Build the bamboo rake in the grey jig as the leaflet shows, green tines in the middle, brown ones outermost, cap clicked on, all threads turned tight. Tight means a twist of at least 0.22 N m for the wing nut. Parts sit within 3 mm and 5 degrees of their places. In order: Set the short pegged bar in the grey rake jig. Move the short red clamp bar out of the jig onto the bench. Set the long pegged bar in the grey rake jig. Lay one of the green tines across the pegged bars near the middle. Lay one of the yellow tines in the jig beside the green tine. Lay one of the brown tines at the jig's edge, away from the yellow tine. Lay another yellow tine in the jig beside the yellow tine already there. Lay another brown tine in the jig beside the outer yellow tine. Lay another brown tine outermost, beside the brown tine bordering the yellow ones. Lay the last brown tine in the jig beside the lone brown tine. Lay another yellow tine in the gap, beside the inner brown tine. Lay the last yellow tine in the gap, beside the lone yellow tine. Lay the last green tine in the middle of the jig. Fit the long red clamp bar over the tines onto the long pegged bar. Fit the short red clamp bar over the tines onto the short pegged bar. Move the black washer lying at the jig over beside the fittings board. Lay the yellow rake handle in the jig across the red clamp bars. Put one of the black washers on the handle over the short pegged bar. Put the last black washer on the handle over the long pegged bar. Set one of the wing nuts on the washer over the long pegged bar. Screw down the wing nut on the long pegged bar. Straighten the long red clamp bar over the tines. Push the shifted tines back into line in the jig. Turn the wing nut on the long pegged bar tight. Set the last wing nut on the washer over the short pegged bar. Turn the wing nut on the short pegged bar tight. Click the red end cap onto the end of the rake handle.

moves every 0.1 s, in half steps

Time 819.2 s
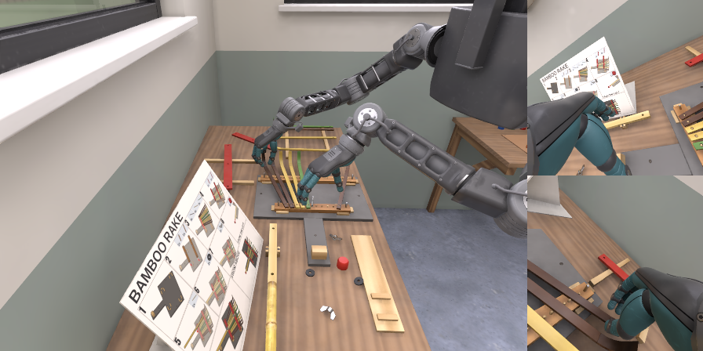C532 R501655517499600500404499473017t515531625i524562625m506563625r490540566e595606581 L537625424500600500595500530096t515512623i521394624m504394625r487393622e626598370

R487474498
R478450495
R470430494
R465420493
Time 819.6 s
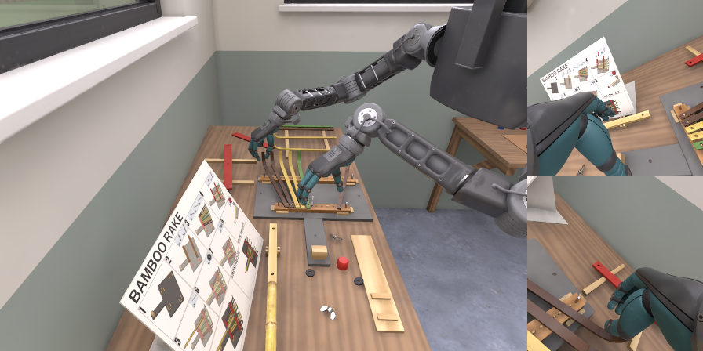C532 R497646516499600500404499473017t515531625i524562625m506563625r490540566e591604580 L537625424500600500595500530096t515512623i521394624m504394625r487393622e626598370

R464422495
R473440495
R484460496
R494484499
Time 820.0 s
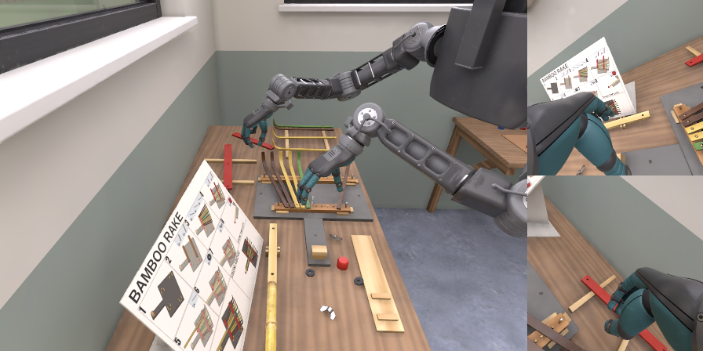C532 R491633515499600500404499473017t515531625i524562625m506563625r490540566e585601577 L536625424500600500595500530096t515512623i521394624m504394625r487393622e626598370

R497496501
hold
hold
L500502500
R500510500e500508500 L500510500e500510500
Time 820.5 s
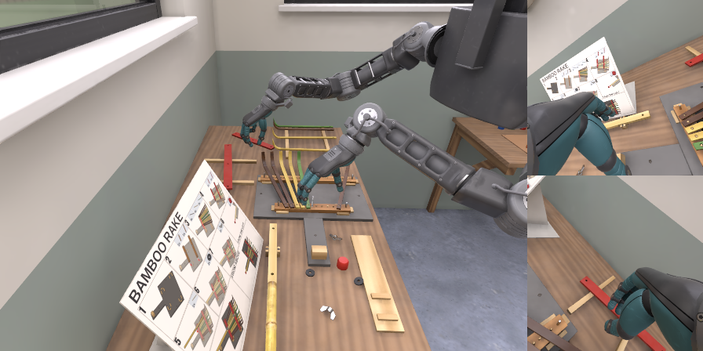C532 R491633515499600500404499473017t515531625i524562625m506563625r490540566e585601577 L536625424500600500595500530096t515512623i521394624m504394625r487393622e626598370

R502526501e500526500 L500526500e500526500
R502544501e502540501 L500542500e500542500
R502552501e502546501 L502552501e502548501
R500554500e501546498 L500554500e502548501
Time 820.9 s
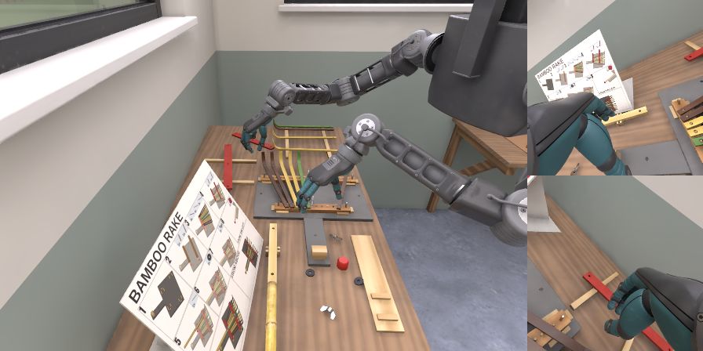C532 R491641515499600500404499473017t515531625i524562625m506563625r490540566e585608577 L537633424500600500595500530096t515512623i521394624m504394625r487393622e626605370

R500548500e501546498 L500548500e500544500
R500534500e497542501 L500534500e498540499
R500516500e497526501 L500516500e496526498
hold
